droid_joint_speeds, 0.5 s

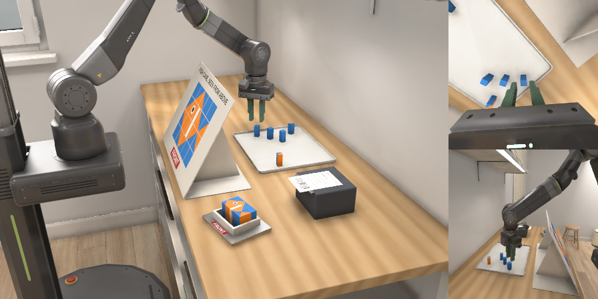R joints -14 53 74 0 53 -35, 634 75 76, 1 0 -100, -76 65 0, 26. Torso joints 478. Base. Camera 163 -1298 650, 23 87 -43, 96 -27 -3

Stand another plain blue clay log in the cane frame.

[0.00, 0.07, 0.00, 0.00, -0.07, -0.02, 0.76, 0.000, 0.000, 0.000, 0.000]
